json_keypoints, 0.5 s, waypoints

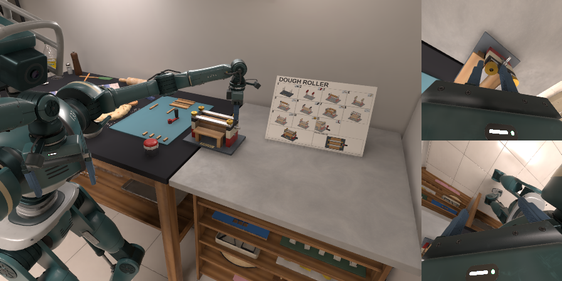R 199 -120 1133, 0 -1 -100, -84 -54 1, 110. L 553 526 1041, 0 -1 -100, 12 -99 0, 36. Base. Camera 637 -556 1573, -15 84 -52, 98 18 0
{"right": {"points": [199.6, -119.7, 1253.0, 254.2, -85.5, 1132.7, 144.5, -155.3, 1133.4]}, "left": {"points": [553.5, 526.4, 1161.4, 556.7, 498.0, 1041.6, 550.0, 553.6, 1041.3]}, "base": [0.0, 0.0, 0.000]}

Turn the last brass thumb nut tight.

{"left": {"points": [553.4, 526.0, 1161.4, 579.2, 515.8, 1041.4, 527.1, 536.4, 1041.5]}, "base": [0.0, 0.1, 0.000]}
